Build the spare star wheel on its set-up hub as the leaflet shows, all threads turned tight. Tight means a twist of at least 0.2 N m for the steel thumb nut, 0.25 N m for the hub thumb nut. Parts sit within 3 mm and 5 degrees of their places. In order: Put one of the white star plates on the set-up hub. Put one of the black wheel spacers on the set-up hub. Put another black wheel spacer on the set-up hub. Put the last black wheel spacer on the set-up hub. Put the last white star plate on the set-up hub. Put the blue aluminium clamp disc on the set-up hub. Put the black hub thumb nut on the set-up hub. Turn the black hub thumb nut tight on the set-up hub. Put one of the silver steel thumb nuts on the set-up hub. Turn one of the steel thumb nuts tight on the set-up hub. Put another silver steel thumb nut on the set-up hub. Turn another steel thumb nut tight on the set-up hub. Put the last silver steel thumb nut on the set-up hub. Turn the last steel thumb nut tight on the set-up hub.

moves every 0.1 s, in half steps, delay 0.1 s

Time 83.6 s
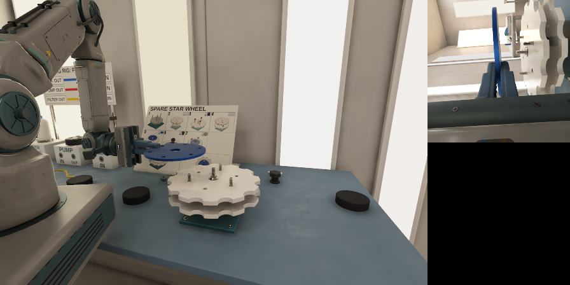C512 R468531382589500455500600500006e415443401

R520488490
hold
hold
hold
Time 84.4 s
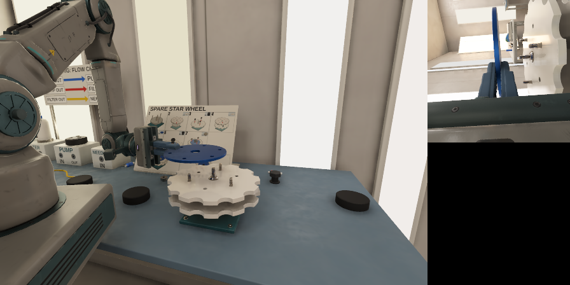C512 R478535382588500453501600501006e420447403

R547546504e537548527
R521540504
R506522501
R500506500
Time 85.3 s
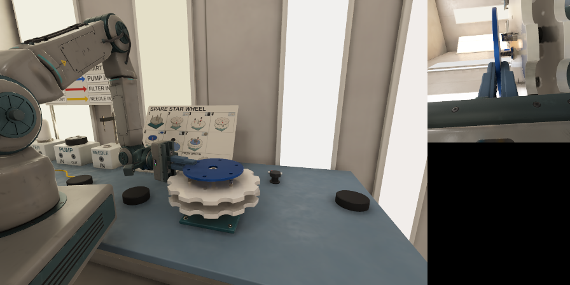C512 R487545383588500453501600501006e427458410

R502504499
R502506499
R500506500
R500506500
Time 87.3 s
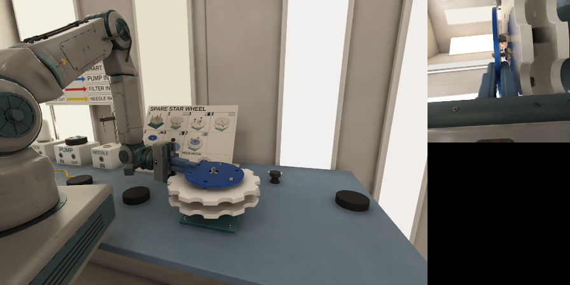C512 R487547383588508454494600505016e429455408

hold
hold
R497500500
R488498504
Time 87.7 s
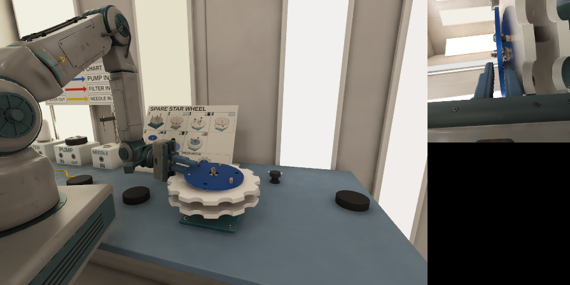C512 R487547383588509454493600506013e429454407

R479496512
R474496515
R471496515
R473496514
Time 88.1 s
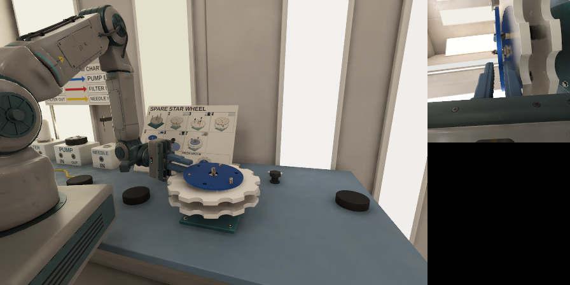C512 R482546386588509454493600506013e426454407

R472490517
R466468519
R467444526501500504500
R503450536508500517500
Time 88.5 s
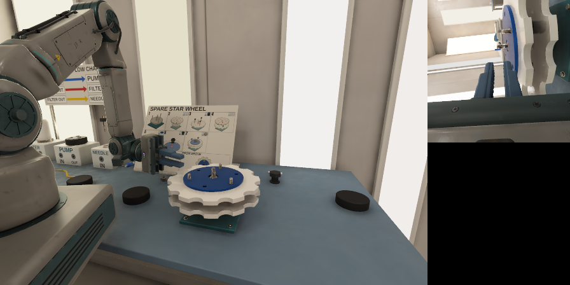C512 R476540390588510454492599506013e421447404

R546474545516500530540
R578496551522500538540e561442435
R588504553523500543540e569454438
R590510553523502543500
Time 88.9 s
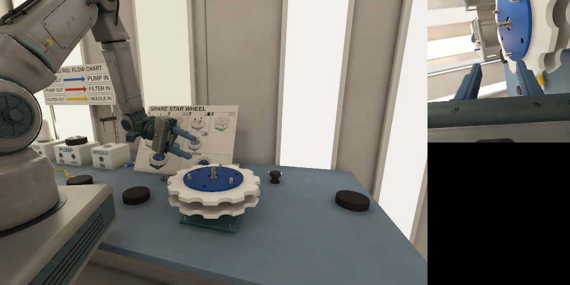C512 R489537400582538457467592519057e432435390

R592512552525500544500
R592516549525500544500
R593516547525500544500
R593522544525500544500
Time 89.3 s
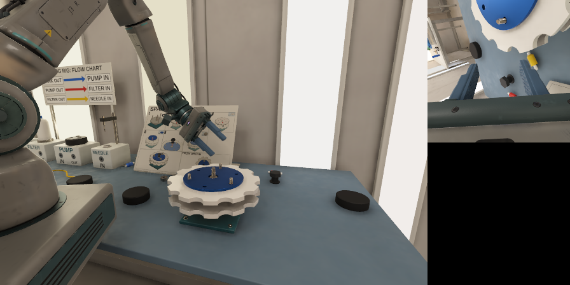C512 R505539409567565464444576532057e442432383

R594526538526500543500
R593530534525500541500
R592532529525500541500e607546459
R592536527523500543500
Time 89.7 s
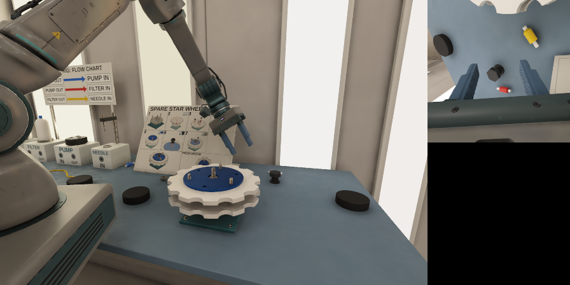C512 R525544417543587477424548544057e459436376

R591538522523500543500
R590540523523500543500
R584542523522502541500
R566554516518502532500
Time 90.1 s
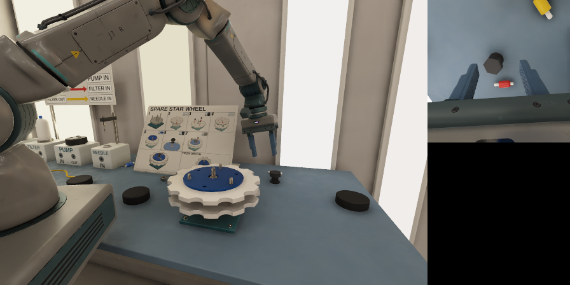C512 R547552423510599494414512550057e487458367

R544562511513500520500
R518544506507500509500
R504516502502500503500
hold
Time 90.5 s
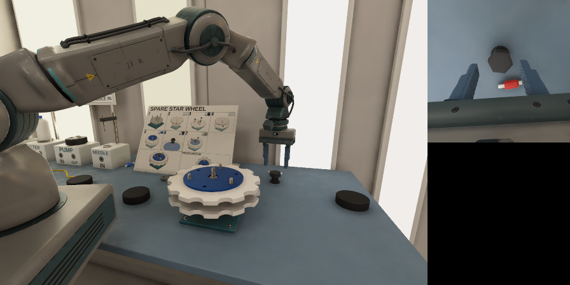C512 R553560425500600500414500550057e494470367

hold
R500502500
hold
R498502501500496500500
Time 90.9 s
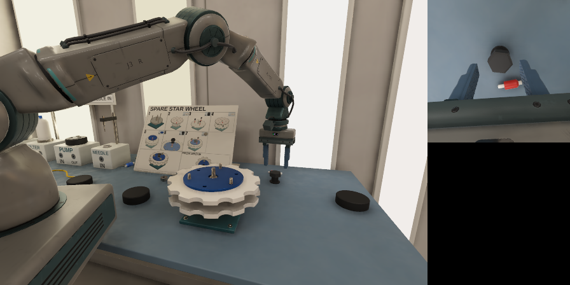C512 R553561425500600500413500550057e494470367

R500508503500476500500
R500518503498458501500
R500526503498458501500
R499530506501468502500
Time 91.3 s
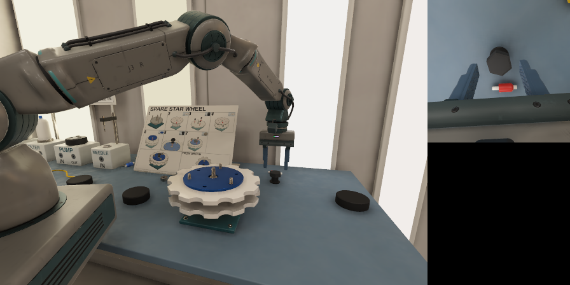C512 R553564425500600499404500529057e495474367

R500534503500482500500
R500534500500494500500
R498524501
hold
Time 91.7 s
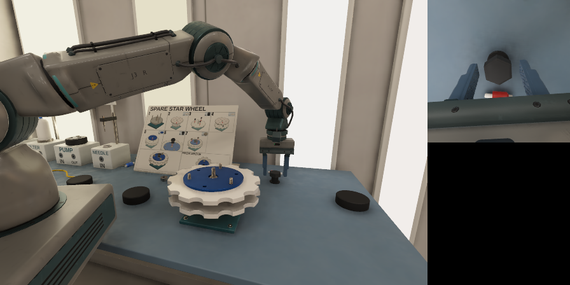C512 R552570426499600500402499521057e497478368

hold
hold
R500500500500500500460
R500500500500500500460
R500500500500500500460
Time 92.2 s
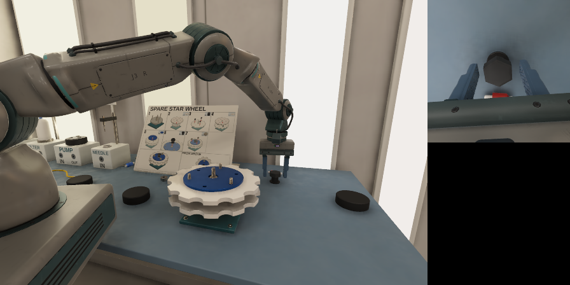C512 R553570426499600500402499522041e497478368

R500500500500500500490
R498486497500500500490
R495460494500500500490e498472484
R482436481500478500500
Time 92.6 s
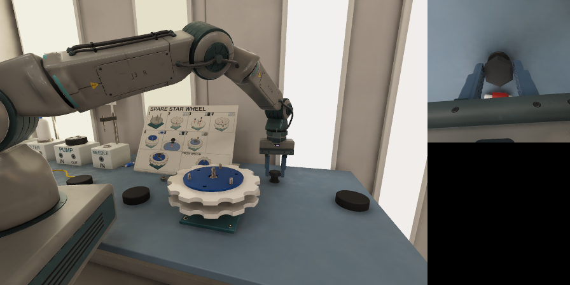C512 R552567425499600500402499521040e496475367

R463428463500438500500
R448430447500410500500
R439432439501400502500
R438436437501400502500e479422412
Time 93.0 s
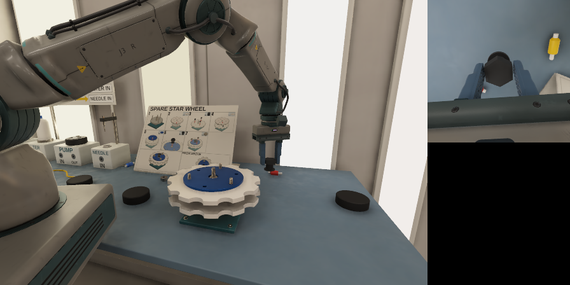C512 R542553415500600500406500466040e493457353

R436438435501400502500e476432412
R434442435500398500500e473438414
R431446435500396500500
R428454435500400503500
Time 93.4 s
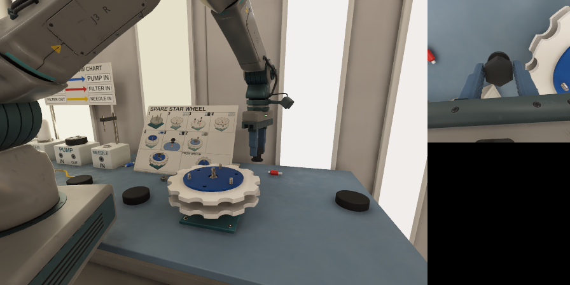C512 R531542403501600500445501416040e489446339

R424462433500410503500
R420472433501428502500
R416482432500448500500e447456432
R414492433500462500500
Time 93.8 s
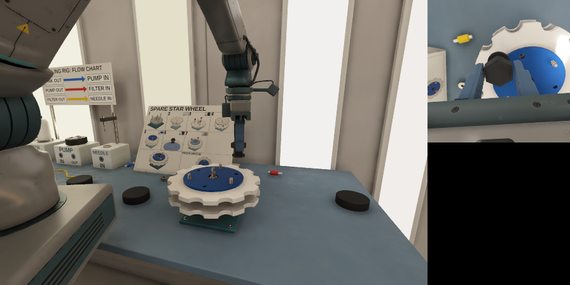C512 R512535387501600500506500400040e476433320

R415500434501466502500
R432502449500474503500
R466502476
hold
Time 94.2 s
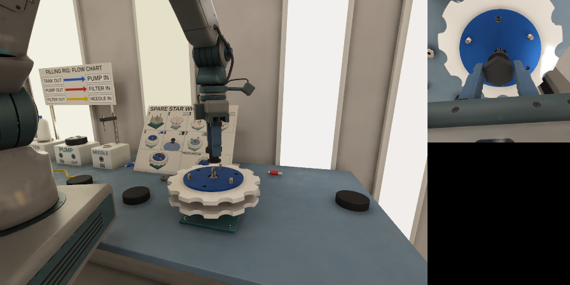C512 R499535377500600500524500403040e468427312

R501502502
R500500500500500500500
hold
hold
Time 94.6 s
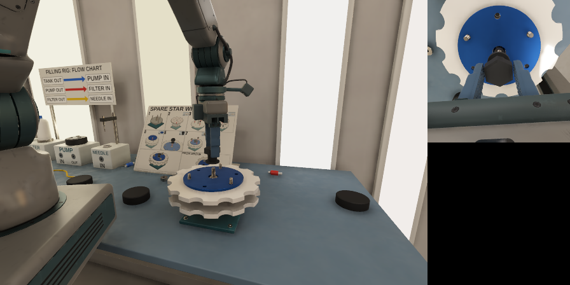C512 R499535377500600500524500403040e467427312

hold
hold
R502504499
R504508499
R504510499
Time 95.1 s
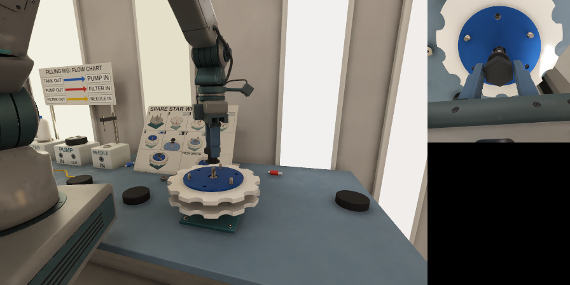C512 R499536377500600500524500403040e468427312

R502510499
R500510500
R497510500
R497512500
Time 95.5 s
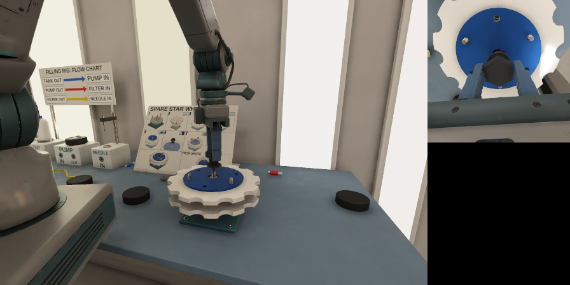C512 R500538377500600500524500403040e469428313

R497512500
R500510500
R500510500
R500512500
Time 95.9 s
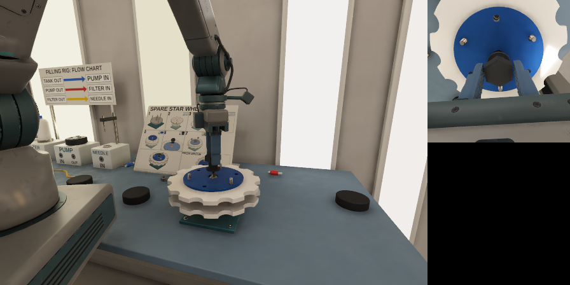C512 R499540377500600500524500403040e471429313

R500512500
R500510500
R498510501
R498512501
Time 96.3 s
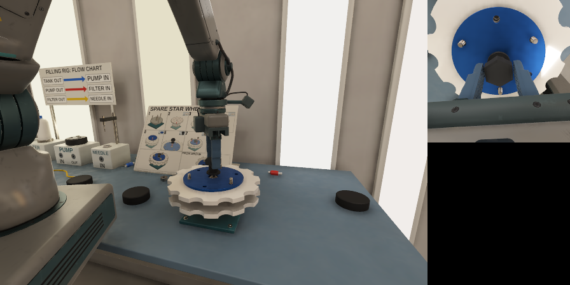C512 R499543377500600500524500403040e472430314

R500512500
R500500500
hold
hold
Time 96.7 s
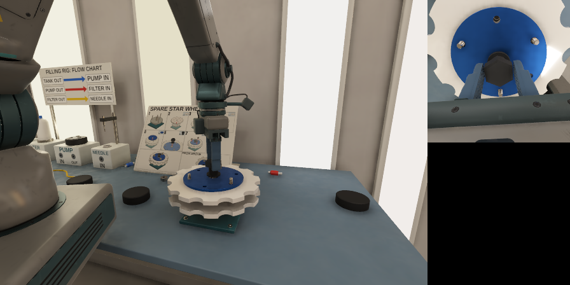C512 R499544377500600500524500403040e472430314

hold
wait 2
R500500500500550500500
R499502498500600500500
R500502500500622500500
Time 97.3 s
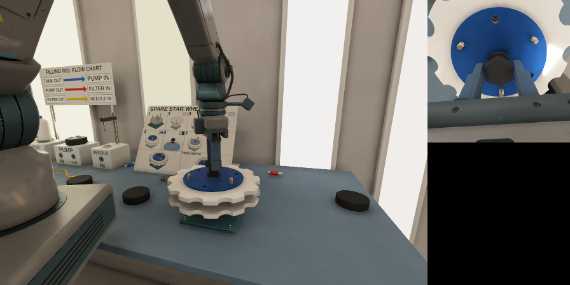C512 R499544377500600500512500401040e471429316

R500502500500622500500
R500502500500624500500e476482537
R500502500500624500500
R500502500500624500500
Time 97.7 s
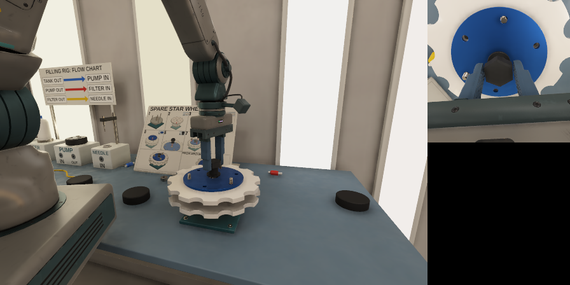C512 R499544377500600500423500437040e464423326

R500502500498624501500
R502502499498624501500
R502502499500624500500e484494528
R502502499501624502500
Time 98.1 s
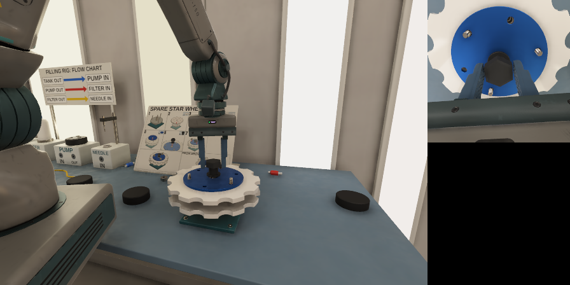C512 R499544377500600500400500510040e460421333

R502502499501624502500
R502502499500624500500
R503502498500624500500
R503502498501624502500e492498522
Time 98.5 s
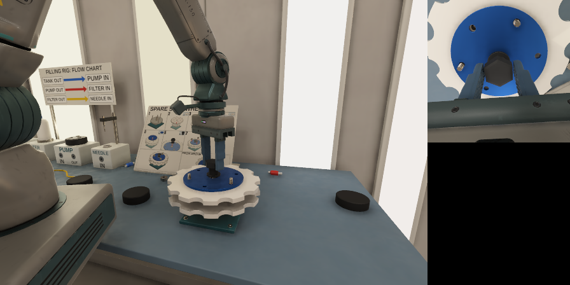C512 R499544377500600500456500590040e455419340

R503502498501624502500
R503502498500624500500
R503502498500624500500
R503502498500624500500e491500517
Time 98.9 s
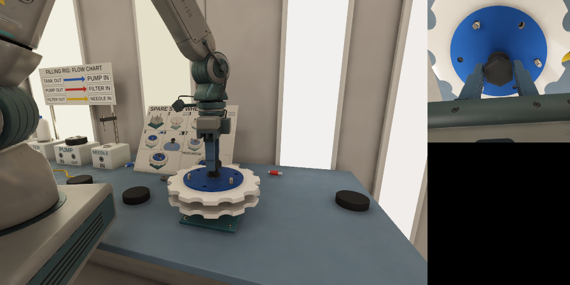C512 R499544377500600500543500590040e452419345

R505502496500624500500
R503502495500624500500
R503502495500622500500
R503502495499624498500
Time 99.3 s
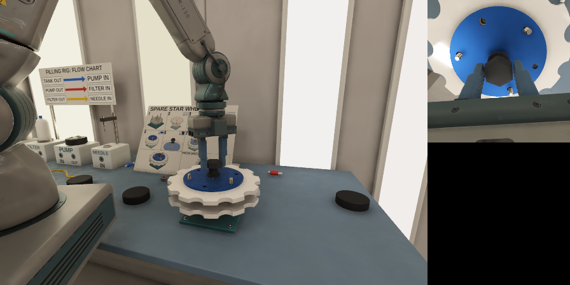C512 R499544377500600500594500534040e450419348

R503502495499608498510e491502517
R503502495499526498509
R502502496500436500500
R500500500500388500500
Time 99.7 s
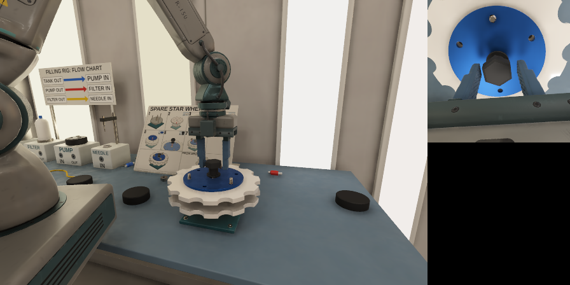C512 R499544377500600500598500480049e449419350

R498500501500380500500
R500500500500380500500
R498500501500380500500
R498500501500378500500e516500475
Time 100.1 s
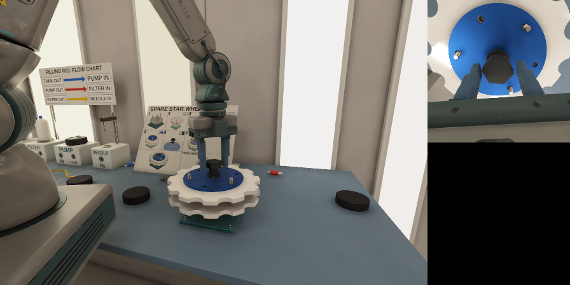C512 R499544377500600500579500561049e451419346

R500500500500380500500
R502500499500380500500
R500500500500380500500
R498500501500380500500
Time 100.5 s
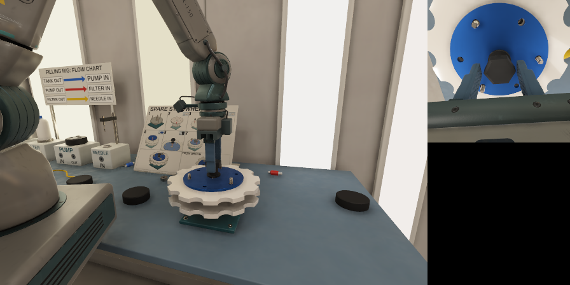C512 R499544377500600500503500600049e454419341

R500500500500380500500e518506471
R500500500500380500500
R500500500500380500500
R498500501500380500500
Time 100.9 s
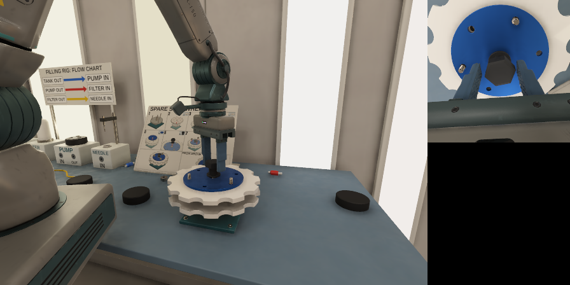C512 R499544377500600500425500567049e458420336

R498500501500380500500e521508468
R500500500500380500500
R500500500500380500500
R498500501502380499500
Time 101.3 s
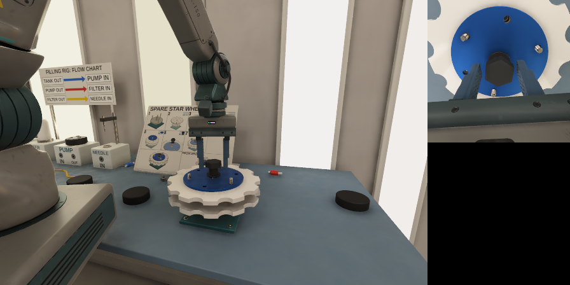C512 R499544377500600500401500485049e462422329

R500500500502380499500
R499500498500382500500e528520458
R500500500500382500500
R500500500500380500500
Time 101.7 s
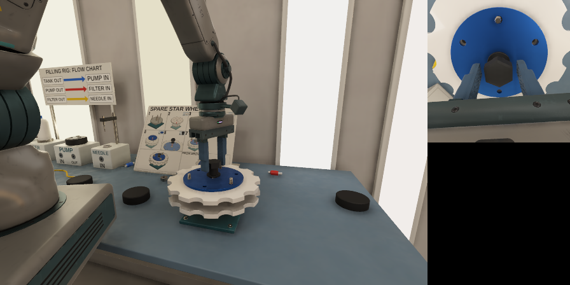C512 R499544377500600500438500421049e466424324

R498500501500388500500
R498500501500428500500
hold
R500500500
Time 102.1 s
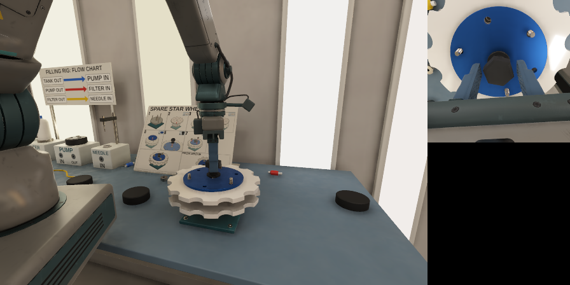C512 R499544377500600499509499400049e471429316

hold
R500500500501508502483
R500500500501548502500
R500500500500592500500
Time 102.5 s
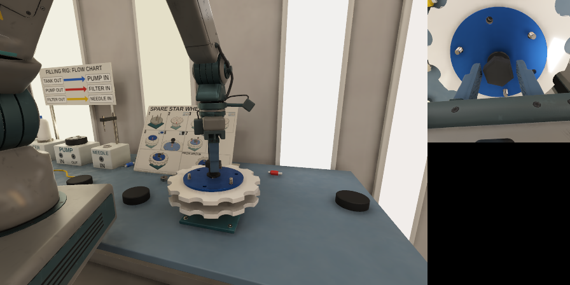C512 R499544377500600500507500400040e471429316

R500500500500614500500e473478537
R502500499500618500491
R502500499498620501500
R502500499498620501500
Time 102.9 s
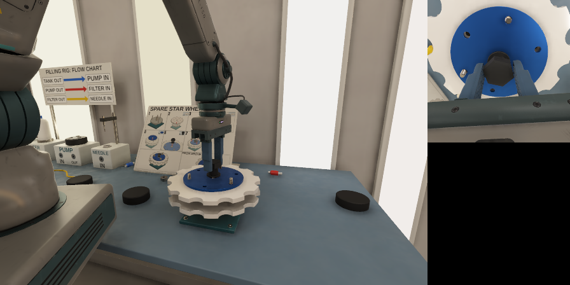C512 R499544377500600500430500428040e464423326

R502500499498618501500e480488533
R502500499498618501500
R502500499498618501500
R502500499498620501500
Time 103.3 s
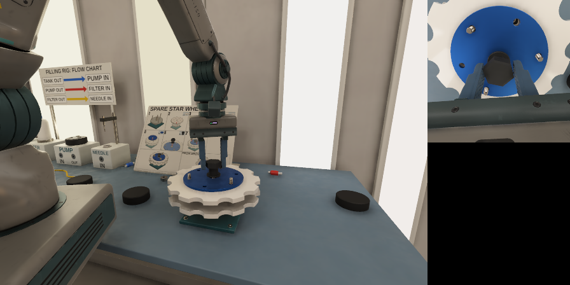C512 R499544377500600501400500507040e459421333

R502500499498620501500e487494526
R502500499500618503500
R502500499500618503500
R503500498500618503500
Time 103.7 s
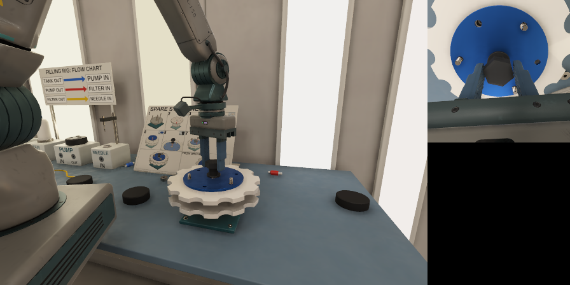C512 R499544377501600500440500580040e456419339

R503500498501618502500
R503500498500618500500
R503500498500620500500e489498519
R503500498500620500500
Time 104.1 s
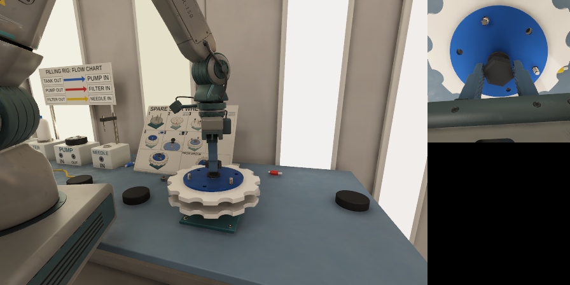C512 R499544377500600500521500598040e453419344

R503500498500620500500
R503500498500618500500
R503500495500618500500
R503500495499618498500e488500517
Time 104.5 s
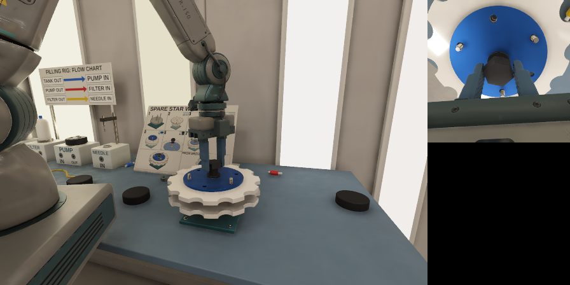C512 R499544377499600500588500547040e451419349

R503500495499620498500
R503500495499620498500
R503500495499618498500
R503500495499602498510
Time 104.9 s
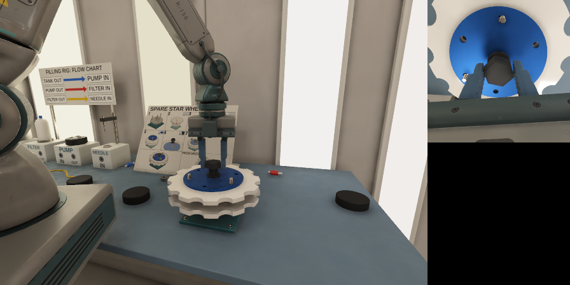C512 R499544377499600501593501464040e448419353

R503500495499524498500
R502500499499438498500e510498484
R498500501500390500500
R500500500498382501500
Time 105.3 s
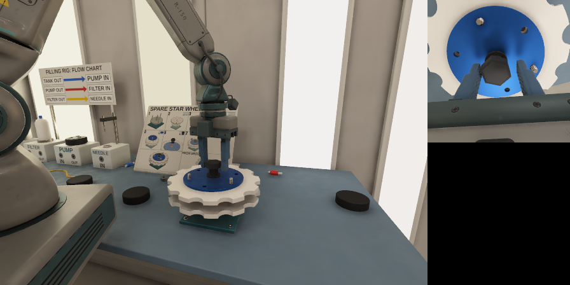C512 R499544377500600500593500464050e449419352

R498500501498382501500
R498500501500382500500
R498500501501382502500
R500500500501382502500
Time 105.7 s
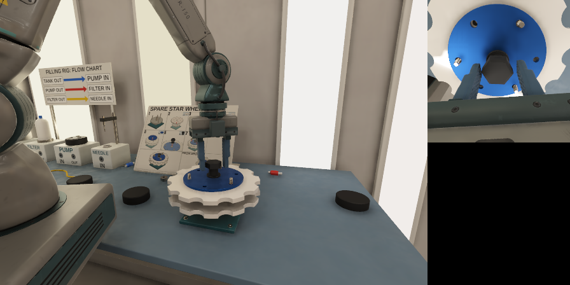C512 R499544377500600500588500547050e451419348

R500500500500382500500e516502472
R500500500500382500500
R499500498500382500500
R500500500500382500500
